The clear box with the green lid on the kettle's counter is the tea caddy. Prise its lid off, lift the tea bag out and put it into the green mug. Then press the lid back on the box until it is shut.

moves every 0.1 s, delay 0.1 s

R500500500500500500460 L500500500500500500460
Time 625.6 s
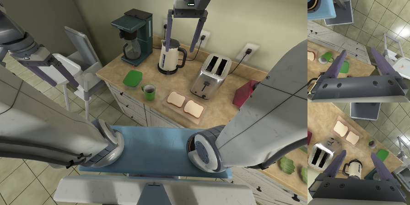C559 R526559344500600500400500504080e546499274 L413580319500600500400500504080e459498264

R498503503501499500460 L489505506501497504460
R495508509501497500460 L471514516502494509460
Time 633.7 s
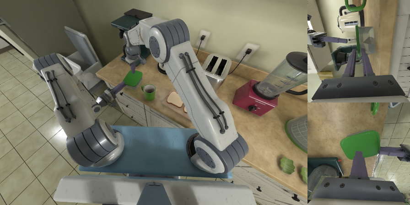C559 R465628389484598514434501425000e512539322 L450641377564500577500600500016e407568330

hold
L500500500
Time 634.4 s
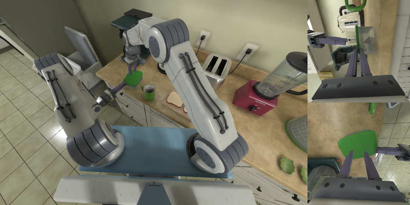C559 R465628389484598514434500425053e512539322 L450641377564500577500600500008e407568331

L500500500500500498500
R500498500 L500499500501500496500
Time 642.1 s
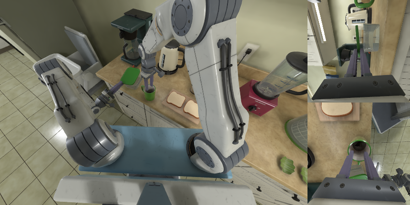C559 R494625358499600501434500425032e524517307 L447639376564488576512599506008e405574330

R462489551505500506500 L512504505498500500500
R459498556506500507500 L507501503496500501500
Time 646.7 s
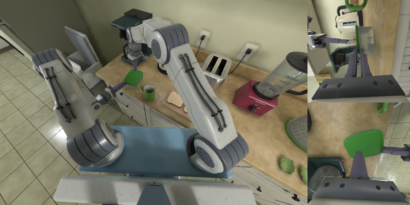C559 R469627395484598514434500425000e513542326 L451640378564505576497600496008e409563331

hold
hold
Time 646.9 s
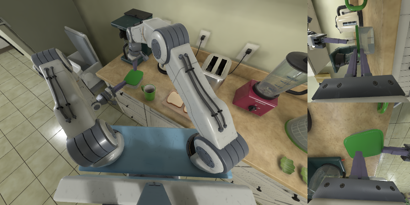C559 R469627395484598514434500425000e513542326 L451640378564505576496600496008e409563331

R501496499500500500540 L499503499501500499522
R502491499500500500540 L499506498503500498500
R502486498500500500540
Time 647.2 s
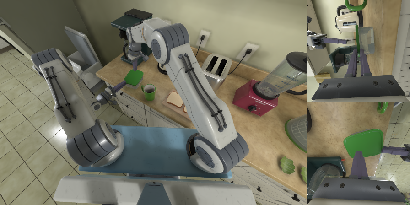C559 R469627395484598514434500425012e513542325 L451640378564504576497600497029e409565331

R503484498500500500532 L498503498502500498500
R503483497 L492500491
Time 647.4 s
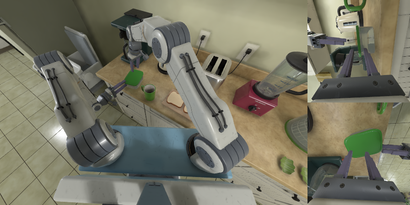C559 R469624395484598514434500425054e514540325 L451641378564502576498600499030e408567331

R503482497 L485497482
R503483497 L477490473500500500500
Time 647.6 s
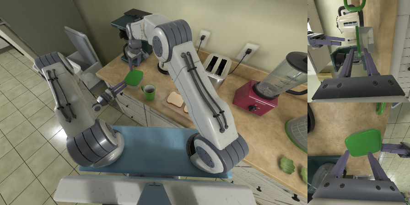C559 R469621394484598514434500425059e514538324 L450641377564501577499600499030e406567329

R503484497 L473482468
R503486498 L473476469
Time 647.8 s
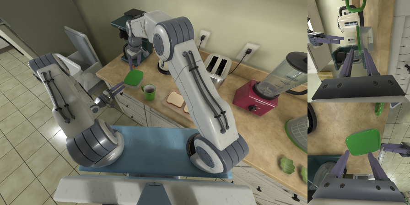C559 R470619394484598514434500425059e515537323 L446640372564501577499600499030e401565325

R502488498 L477476472
L485483482
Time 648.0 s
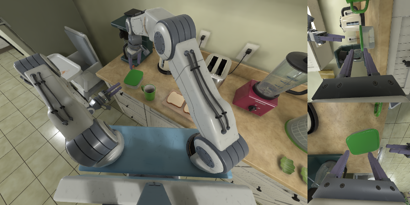C559 R470616393484598514434500425059e516536323 L442636367564501577499600499030e397560319

hold
hold
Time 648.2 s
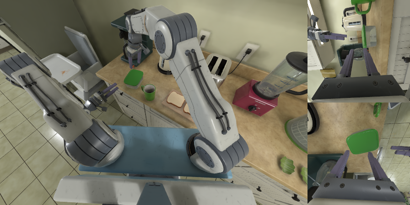C559 R471615393484598514434500425059e516536322 L439633364564502577499600499030e396558317

L500499499
R500499500
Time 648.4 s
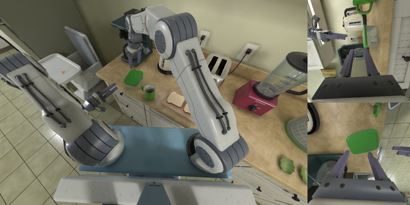C559 R471615393484598514434500425059e516536322 L439633364564502577499600499030e396558316

hold
hold
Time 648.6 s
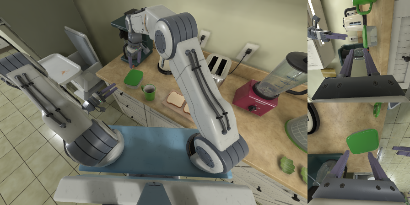C559 R470615393484598514434500425059e516536322 L439632364564501576499600499030e396558316

hold
hold
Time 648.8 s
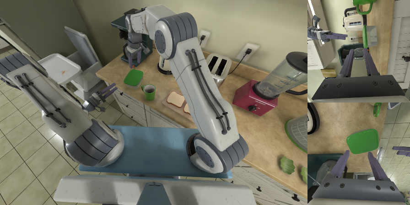C559 R470615393484598514434500425059e516536322 L439632364564501576499600499030e396558316

hold
hold
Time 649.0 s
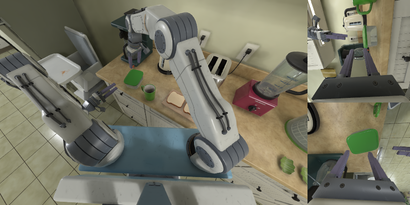C559 R470615393484598514434500425059e516536322 L439632364564501576499600499030e396558316

done
